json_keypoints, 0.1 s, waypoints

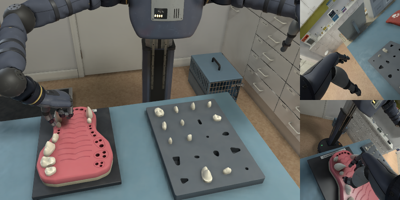R 483 -371 92, 0 0 -100, -61 80 0, 21, tips 15 22 125, 15 72 126, 6 43 71, -10 40 62, -21 40 57. L 545 273 325, 0 0 -100, -100 0 0, 96, tips 15 12 123, 21 -106 124, 4 -106 125, -13 -107 122, -28 -104 102. Base. Camera 1133 -159 682, -77 8 -63, 8 100 2
{"right": {"points": [483.0, -370.9, 212.0, 495.6, -387.0, 92.1, 470.9, -354.6, 92.0], "thumb": [15.5, 21.8, 124.9], "index": [15.5, 71.7, 125.7], "middle": [6.5, 43.4, 71.1], "ring": [-9.5, 40.2, 62.1], "little": [-21.3, 39.9, 56.7]}, "left": {"points": [544.9, 273.2, 445.1, 486.9, 273.2, 325.1, 602.9, 273.2, 325.1], "thumb": [15.1, 12.0, 123.1], "index": [21.1, -105.6, 124.2], "middle": [4.0, -106.2, 125.3], "ring": [-12.5, -106.9, 121.5], "little": [-28.1, -104.4, 102.2]}, "base": [0.0, 0.0, 0.000]}

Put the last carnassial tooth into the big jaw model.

{"right": {"points": [520.8, -279.8, 219.2, 538.1, -294.8, 99.5, 516.9, -257.5, 99.5], "thumb": [15.5, 20.5, 124.9], "index": [15.4, 72.8, 125.7], "middle": [6.5, 43.5, 73.4], "ring": [-9.5, 40.4, 65.0], "little": [-21.2, 40.0, 58.2]}, "left": {"points": [546.1, 273.6, 444.1, 488.1, 273.5, 324.1, 604.1, 273.6, 324.1]}, "base": [0.1, 0.0, 0.000]}
